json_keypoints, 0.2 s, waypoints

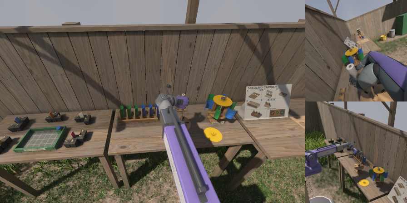R 723 -160 312, 77 -34 -54, -41 -91 -1, 1, tips 15 31 122, 16 61 122, 7 32 69, -8 29 64, -17 31 57. Base. Camera 41 158 875, 77 -12 -63, -15 -99 0
{"arm": {"points": [630.7, -118.9, 377.4, 726.9, -150.6, 312.3, 718.3, -169.7, 312.2], "thumb": [15.3, 30.6, 122.0], "index": [15.9, 60.8, 122.0], "middle": [6.9, 32.4, 69.5], "ring": [-7.5, 28.8, 64.2], "little": [-17.1, 31.1, 56.7]}, "base": [0.0, 0.0, 0.000]}

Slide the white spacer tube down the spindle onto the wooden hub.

{"arm": {"points": [602.9, -116.6, 380.8, 698.0, -151.3, 315.7, 689.3, -169.3, 315.6], "thumb": [17.2, 47.9, 116.2], "index": [17.7, 47.4, 118.2], "middle": [6.9, 32.5, 69.3], "ring": [-7.7, 29.0, 63.3], "little": [-16.3, 30.3, 58.0]}, "base": [0.1, -0.2, 0.000]}
